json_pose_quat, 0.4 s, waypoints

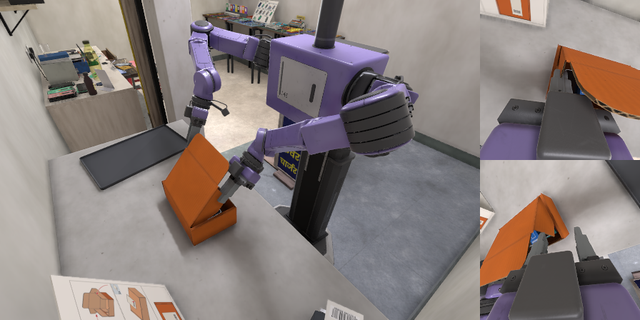R 458 -162 985, 44 10 -89, -30 -92 -25, 55. L 481 96 935, 76 3 -65, 8 -100 5, 2. Base. Camera 694 529 1465, -42 -66 -63, -84 54 0
{"right": {"position": [0.458, -0.162, 0.985], "rotation": [0.093, -0.956, 0.177, -0.214], "gripper": 0.055}, "left": {"position": [0.481, 0.096, 0.935], "rotation": [0.007, 0.906, 0.046, 0.420], "gripper": 0.002}, "base": [0.000, 0.000, 0.000]}

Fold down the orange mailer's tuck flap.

{"right": {"position": [0.464, -0.169, 1.000], "rotation": [0.320, -0.917, 0.237, -0.027]}, "left": {"position": [0.482, 0.097, 0.934], "rotation": [0.006, 0.908, 0.046, 0.416], "gripper": 0.000}, "base": [0.000, 0.000, -0.001]}
